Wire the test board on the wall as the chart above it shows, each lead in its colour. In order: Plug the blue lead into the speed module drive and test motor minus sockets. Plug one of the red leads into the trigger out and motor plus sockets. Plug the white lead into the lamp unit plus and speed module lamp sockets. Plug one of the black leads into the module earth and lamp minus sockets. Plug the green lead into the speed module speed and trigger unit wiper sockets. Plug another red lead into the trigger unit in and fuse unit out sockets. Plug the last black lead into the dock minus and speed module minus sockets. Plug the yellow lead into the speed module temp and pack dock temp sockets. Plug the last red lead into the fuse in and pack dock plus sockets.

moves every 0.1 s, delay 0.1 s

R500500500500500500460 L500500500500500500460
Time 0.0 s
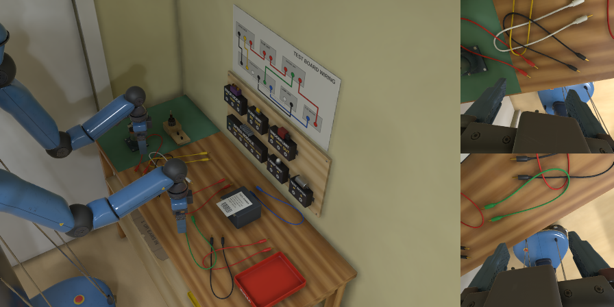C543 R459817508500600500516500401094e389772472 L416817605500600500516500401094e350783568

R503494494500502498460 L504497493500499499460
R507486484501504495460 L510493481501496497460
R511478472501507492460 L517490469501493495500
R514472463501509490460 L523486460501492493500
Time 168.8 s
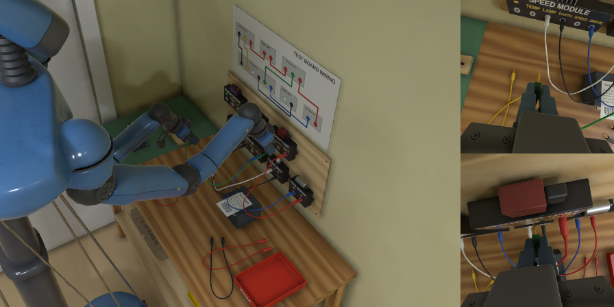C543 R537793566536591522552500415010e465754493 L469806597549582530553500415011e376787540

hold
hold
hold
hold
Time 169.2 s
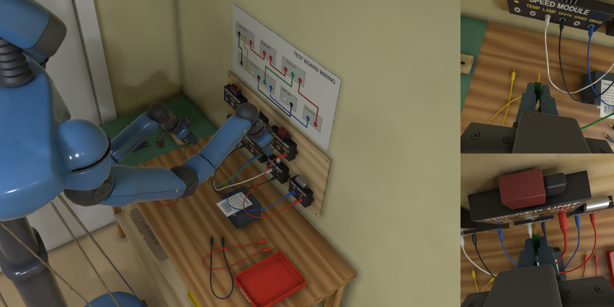C543 R536792565536591522552500415010e464755493 L468806597549582530553500415011e376787540

R500500500
R500500500
hold
hold
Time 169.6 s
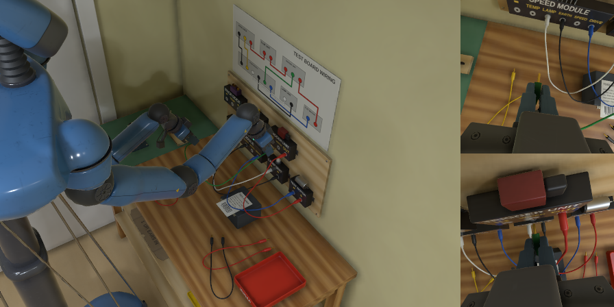C543 R536793565536591522552500415010e464754493 L469806597549582530553500415011e376787540

hold
R503500501499500501500
R505500502498500502500
R505499503
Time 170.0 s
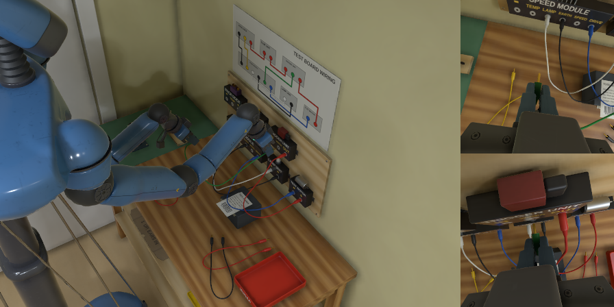C543 R537793566535591521552500415010e465753494 L469806597549582530553500415011e376787540

R504500503500500501500
R505500503
R507499504
R508499505
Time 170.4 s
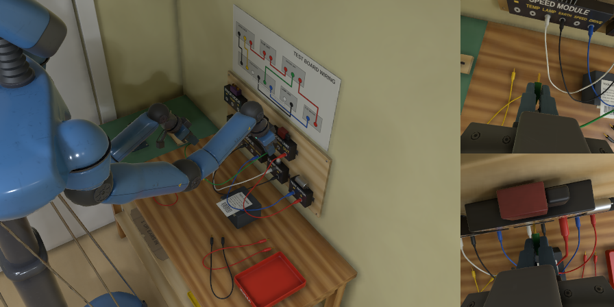C543 R538793566533592520552500415010e467750495 L468806597549582530553500415011e376787540

R509499506
R510499506
hold
L503502502
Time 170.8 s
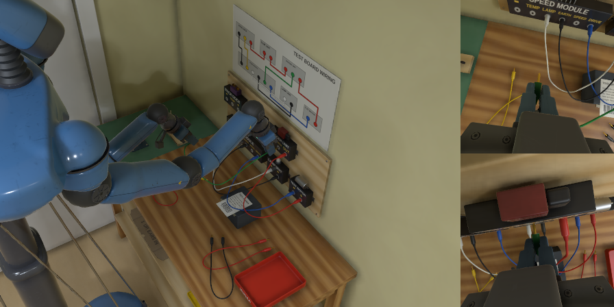C543 R538793566531593519552500415010e468747496 L468806596549581530553500415011e376787540

hold
R508498505
R505498503
R501498501
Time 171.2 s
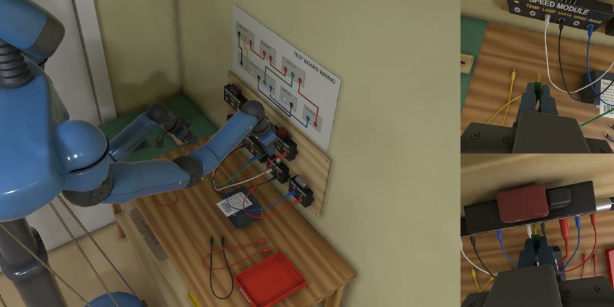C543 R538793566531593519552500415010e468748496 L468806596549582530553500415011e376787540

R497499498
R493499496
R493500495
hold
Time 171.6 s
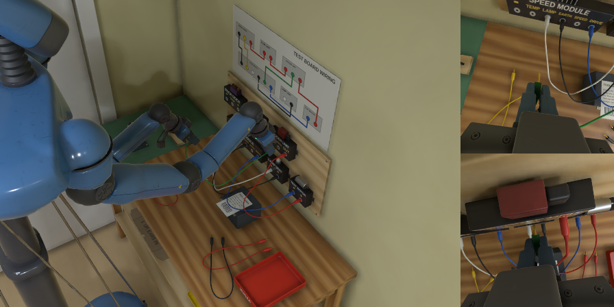C543 R537793566533592521552500415010e466752494 L469806597549582530553500415011e376787540

hold
hold
hold
R503499502499500502500
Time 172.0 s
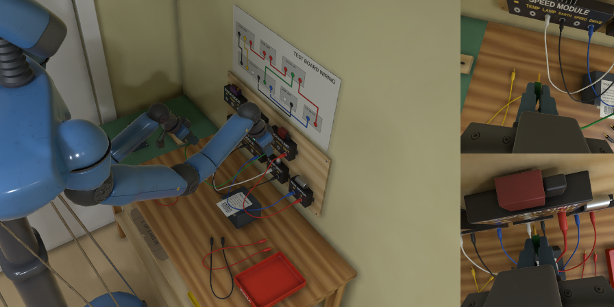C543 R536793565534592521552500415010e465753494 L469806597549582530553500415011e376787540

R504498503498500503500
R505497503498500503500
R505499503
R505499503
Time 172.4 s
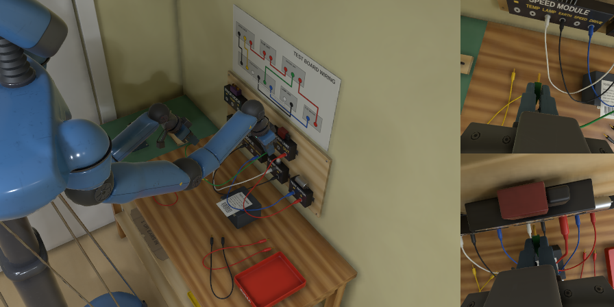C543 R538793566530594518552500415010e468748496 L469806597549582530553500415011e376787540

R505499502
R505498503
R505498504
R503498503
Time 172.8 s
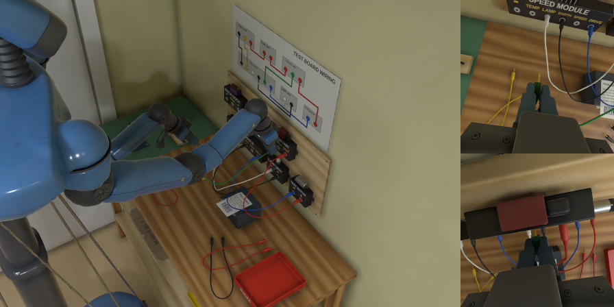C543 R540793567529594518552500415010e470745497 L469806597549582530553500415011e376787540

hold
hold
R503499503
R505499504
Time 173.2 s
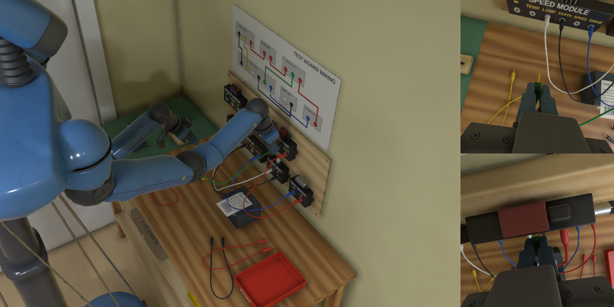C543 R541793567530594518552500414010e470744498 L469806597549582530553500415011e376787540

R507500505
R510500507
R511501507
R511501507
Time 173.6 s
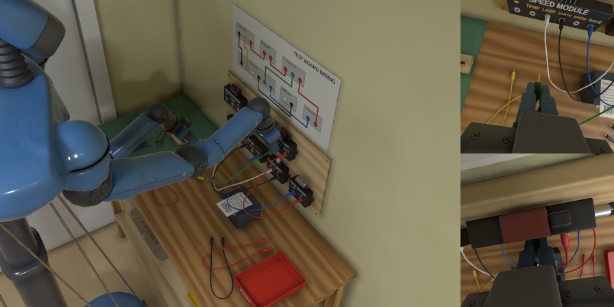C543 R542793568529594517552500415010e472739499 L468806596549582530553500415011e376787540

hold
hold
hold
R506501504
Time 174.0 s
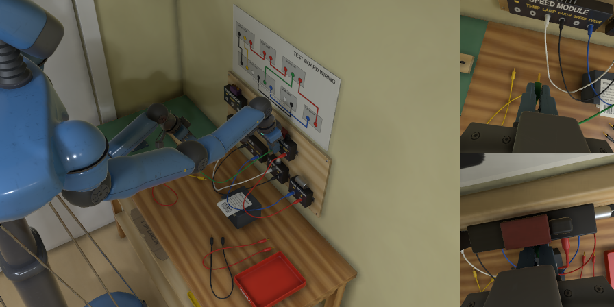C543 R543793569528594517552500415010e473736500 L468806596549581530553500415011e376787540

R504501503
R501501501
R499501500
R498501499
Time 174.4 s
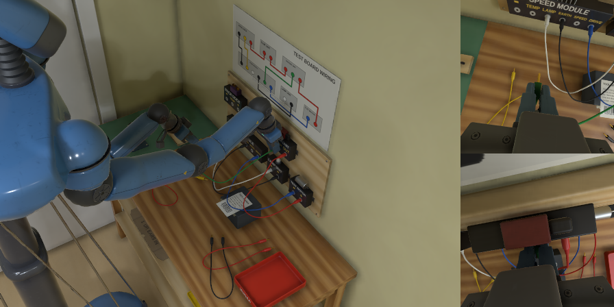C543 R543793569529594518552500415010e472740499 L469806597549582530553500415011e376787540

hold
hold
R499501500500500500512
hold
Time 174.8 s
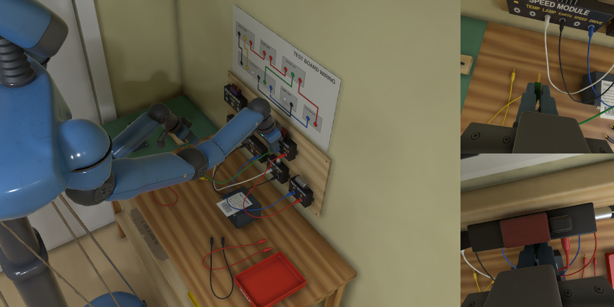C543 R543793569530593519552500415010e471742498 L469806597549582530553500415011e376787540

hold
hold
hold
hold
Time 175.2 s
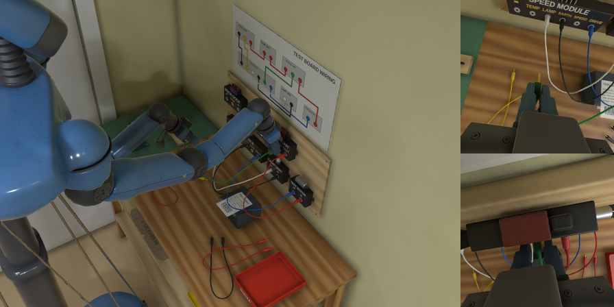C543 R542793569530594518552500415022e471742498 L469806597549582530553500415011e376787540

R499498499 L501501499
R495495496 L511507497
R488492492 L522515494
R477491485 L531522491
R468492478 L537526489
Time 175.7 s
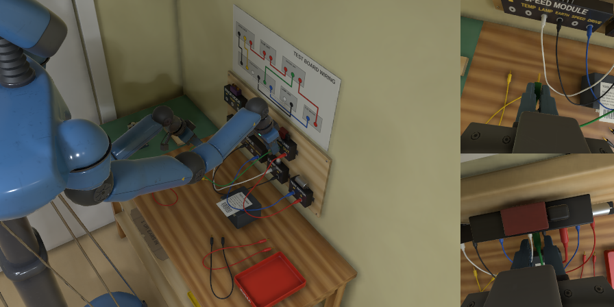C543 R540791567530594519552500415022e469746497 L474810596549582530553500415011e378786541

R464494470 L541527489
R464496464500500499500 L543526491
R472499458501500497500 L543521498500501500500
R482503453502500496500 L542515506
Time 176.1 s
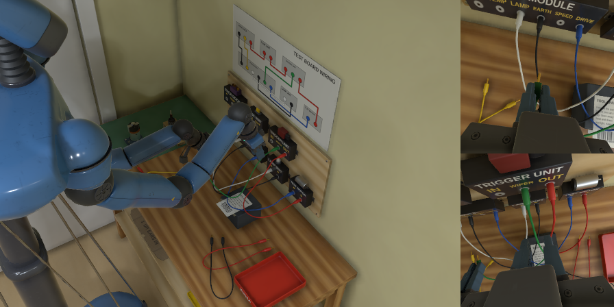C543 R525788555531593519552500415022e458763487 L491822591549582530553500415011e389783543

R490511451503500496500 L540508514
R495520452503500495500 L538503519
R497526454503500495500 L530500518
R497529456502500496500 L521499514
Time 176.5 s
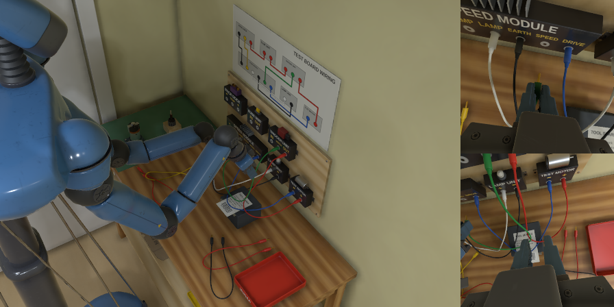C543 R519793534538590523552500415022e448778470 L509826596549582530552500415011e406775549

R496531457502500496500 L511498509
R495532458503500495500
R496532458503500495500
R496531460503500495500
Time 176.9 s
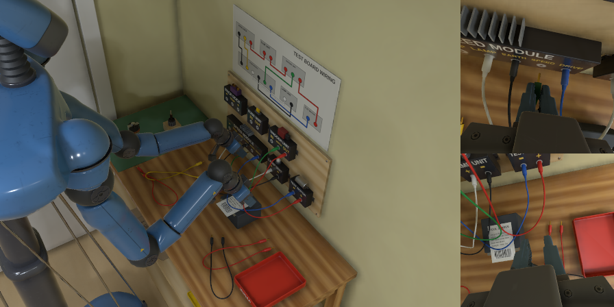C543 R517806516543586527553500415022e434786453 L515826600549582530552500415011e413770552

R497527466502500496500
R498522473501500497500
R499512485
R499504495
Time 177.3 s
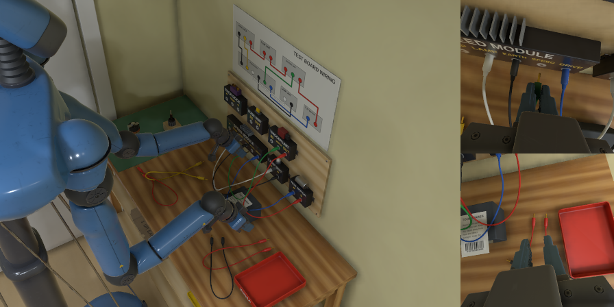C543 R515818500548582530553500415022e421788442 L515826600549582530552500415011e413770552

R500500500500501500500
L500500500
hold
hold
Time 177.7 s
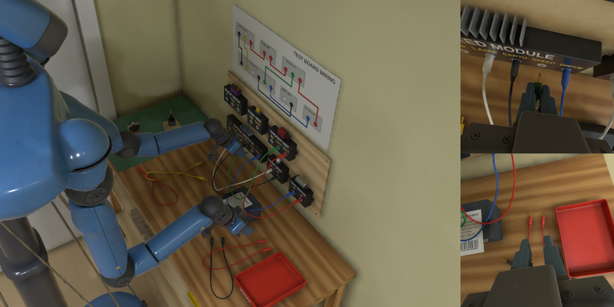C543 R515819499549582530552500415022e420788441 L515826600549582530552500415011e413770552

hold
R499499499
hold
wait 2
L503500502
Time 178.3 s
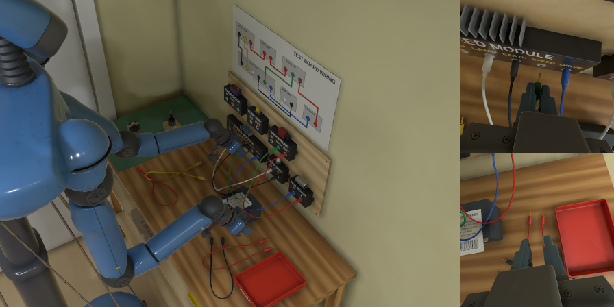C543 R515819499549582530552500415022e420788441 L515826600549582530552500415011e413770552

L506500503
L506499504
L505500504
L505500504
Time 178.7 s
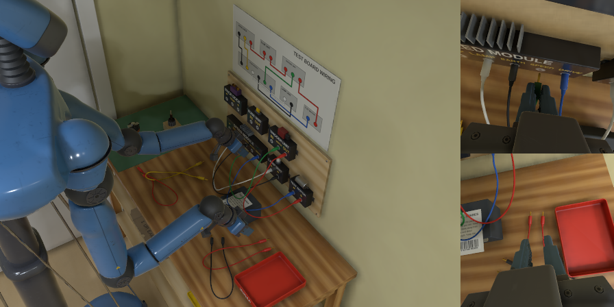C543 R515819499549582530552500415022e420788441 L517826601549582530552500415011e415768553

L505500503
L505499503
L504499503
L503499503
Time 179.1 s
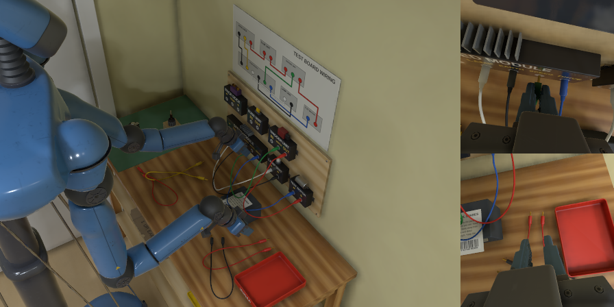C543 R515819499549582530552500415022e420788441 L519826602549582529552500415011e418765555

hold
hold
L505500504
L507500505
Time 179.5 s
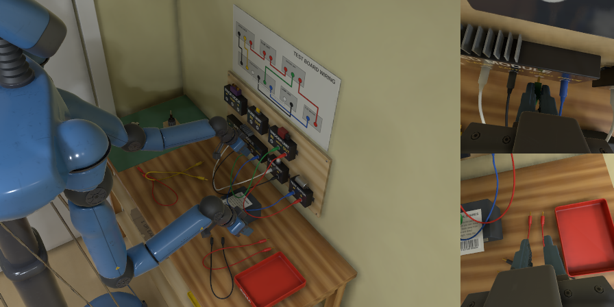C543 R515819499549582530552500415022e420788441 L519826602549582529552500414011e418765555

L508500505
L510500507
L512500508
L513500509
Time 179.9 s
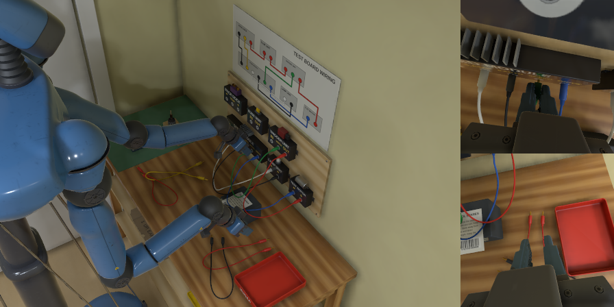C543 R514818499549582530552500415022e420788441 L521826603548583529552500415011e421761556

hold
hold
hold
L511499508
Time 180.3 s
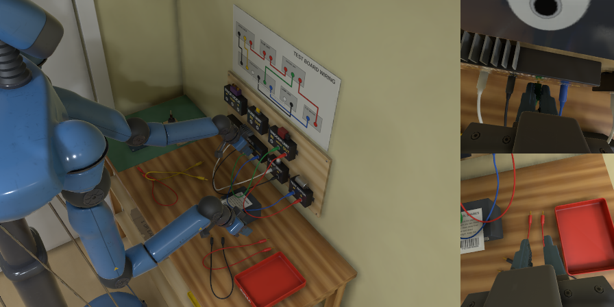C543 R514818498549582530552500415022e420788441 L521827603547584528552500415011e423760557

hold
L513499509
L512500508
hold
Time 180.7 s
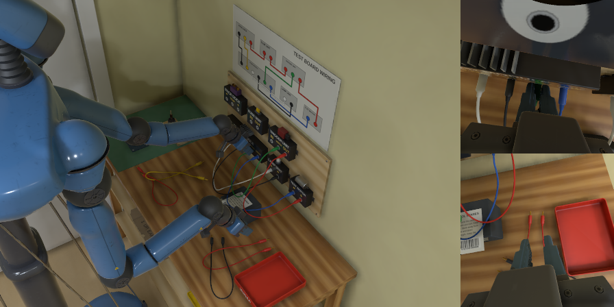C543 R514819499549582530552500415022e420788441 L522827604547583529552500415011e423759557

L511500508
hold
hold
L508500506
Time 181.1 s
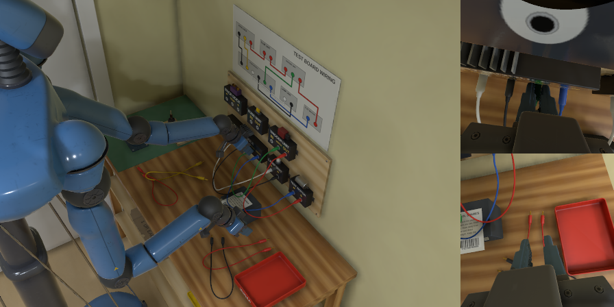C543 R514818498549582530552500415022e420788441 L522827604547583529552500415011e424758558

L505500504
L502500502
L499500500
L499500499
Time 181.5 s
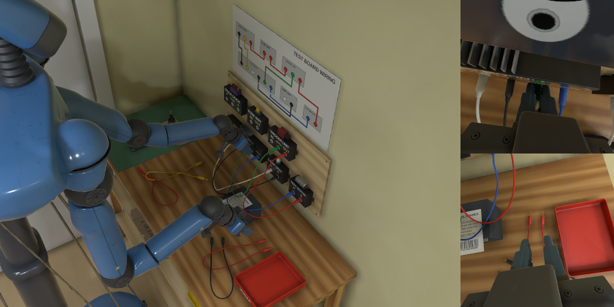C543 R515819499549582530552500415022e420788441 L522827604548583529552500415011e422761557

hold
hold
L499500500500500500512
hold
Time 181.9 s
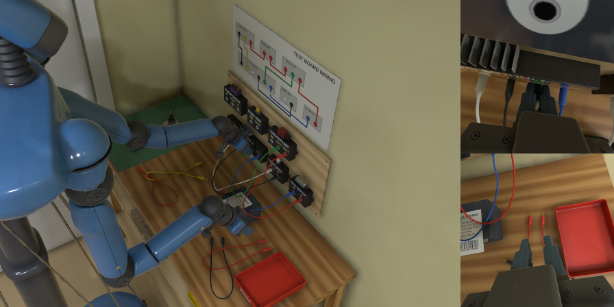C543 R515819499549582530552500415022e420788441 L522826604549582530552500415011e421762556

hold
hold
hold
hold
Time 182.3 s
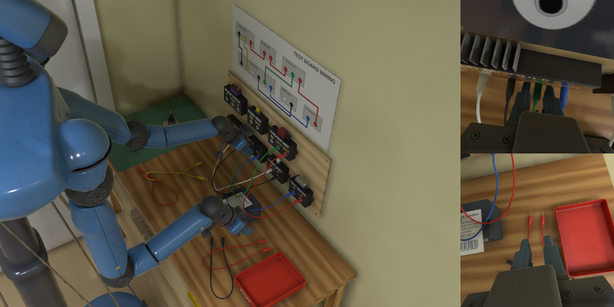C543 R515819499549582530552500415022e420788441 L522827604549582530552500415023e421762556

R501499501 L499499499
R508494509500502500500 L496495496
R515488518500505501500 L489492493501500499500
R522485525499508501500 L479492487503500495500
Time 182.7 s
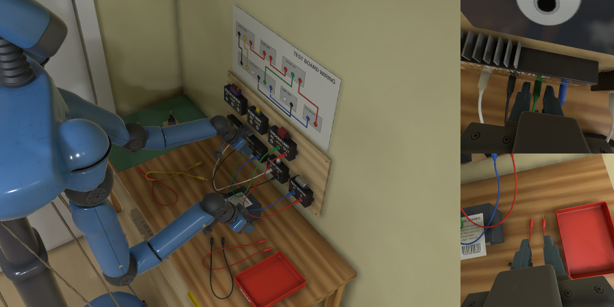C543 R518817502550582529550500413022e422788442 L520825602549582530552500415023e419764555

R526487531499510501500 L469492480505500492500
R524501529500509501500 L461493476507500490500
R519518522500507501500 L458494474508500488500
R511532512500504501500 L457495472508500487500
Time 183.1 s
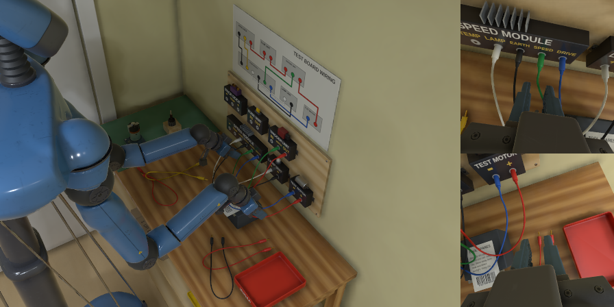C543 R527815513551583522539500408022e436786453 L508822595557574535552500415023e400779546

R504541504500502500500 L457495472508499487500
R500545500 L459496474507497490500
R499545499 L461498477504494493500
R499542499 L472501484500490499500
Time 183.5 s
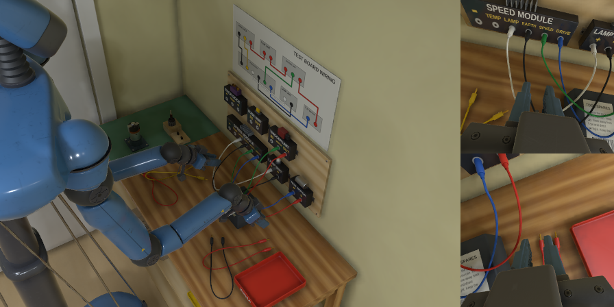C543 R531833516552583519535500406022e438785455 L487820583568558545555500416023e373788535

R499536499 L483505491495487506500
R500523500 L490506496493486509500
R500510500 L493506497492486509500
R500503500 L493506497491486508500
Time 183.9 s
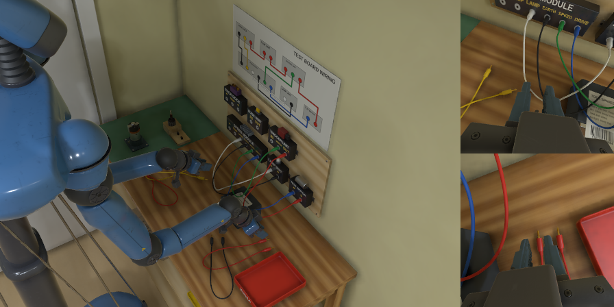C543 R531846516552583519535500407022e438784456 L480822579554566552570500428023e369788533

L493504496490486508500
L493504496489486508500
L493505496489486507500
L493506496489486507500
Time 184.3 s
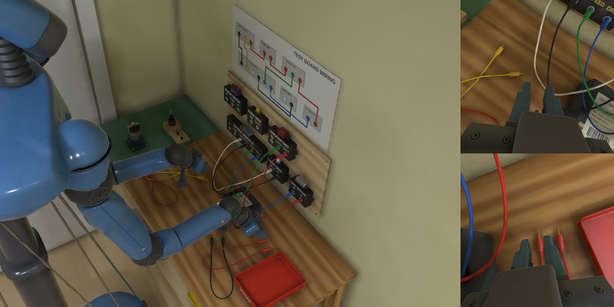C543 R530847516552583520536500407022e438784456 L477824578534579551583499445023e377787534

L494505495489487506500
L494504495489487505500
L493504495489486505500
L493504495488486504500
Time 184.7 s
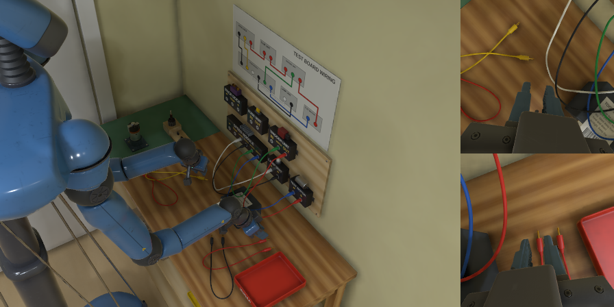C543 R531847516552583519536500407022e438784456 L474826575517589542593500463023e385785536

L494504495488486503500
L495504494488487503500
L495504494488487502500
L495504494487486501500
